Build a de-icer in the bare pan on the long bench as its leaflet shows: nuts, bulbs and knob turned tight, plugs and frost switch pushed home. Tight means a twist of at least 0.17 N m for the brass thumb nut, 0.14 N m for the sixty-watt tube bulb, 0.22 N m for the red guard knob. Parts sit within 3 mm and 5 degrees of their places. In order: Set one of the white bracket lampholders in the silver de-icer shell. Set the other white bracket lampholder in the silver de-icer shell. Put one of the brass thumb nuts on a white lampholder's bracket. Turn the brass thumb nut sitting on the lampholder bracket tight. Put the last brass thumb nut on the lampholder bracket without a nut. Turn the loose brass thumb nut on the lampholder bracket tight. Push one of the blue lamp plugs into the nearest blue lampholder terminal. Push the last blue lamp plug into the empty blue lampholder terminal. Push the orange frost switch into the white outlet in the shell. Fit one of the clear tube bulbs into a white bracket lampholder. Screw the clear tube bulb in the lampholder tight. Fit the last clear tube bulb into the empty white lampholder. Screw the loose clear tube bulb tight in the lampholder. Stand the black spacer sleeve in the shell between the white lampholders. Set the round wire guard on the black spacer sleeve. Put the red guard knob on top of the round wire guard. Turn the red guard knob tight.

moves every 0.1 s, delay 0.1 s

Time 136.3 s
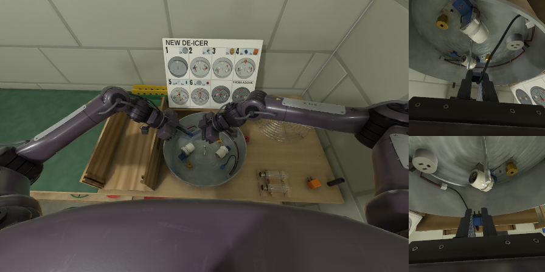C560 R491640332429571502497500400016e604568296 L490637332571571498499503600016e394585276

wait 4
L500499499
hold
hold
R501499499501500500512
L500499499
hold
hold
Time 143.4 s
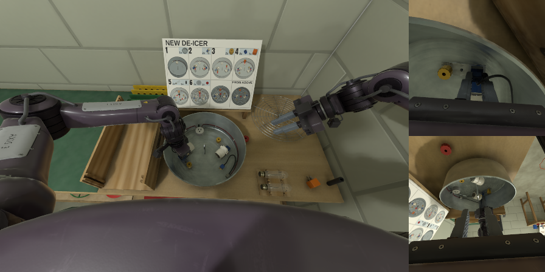C560 R564611326429571502497500400028e635550251 L477664322500600500432500574016e411569302

L499498500
hold
R499499498
hold
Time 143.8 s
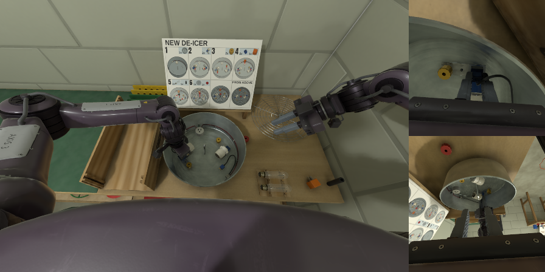C560 R564611325429571502497500400028e635550250 L477664322500600500432500574016e411569302

L499498500501500500510
hold
hold
hold
hold
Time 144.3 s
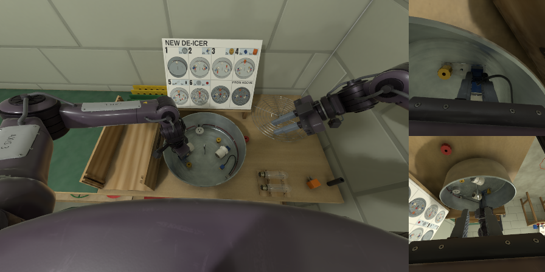C560 R564611325429571502497500400028e635550250 L477664322500600500432500574026e411569302

hold
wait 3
L499500498
L499501498
hold
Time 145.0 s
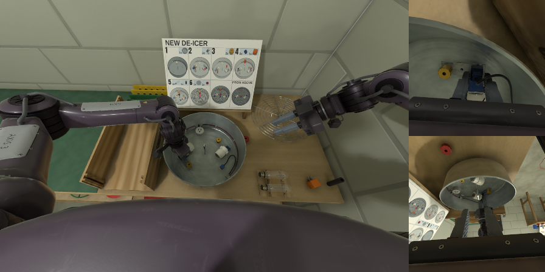C560 R564611325429571502497500400028e635550250 L477664322500600500432500574026e411569302

hold
hold
L500477499e500477506
L501455499e501456510
L505452497e503453509
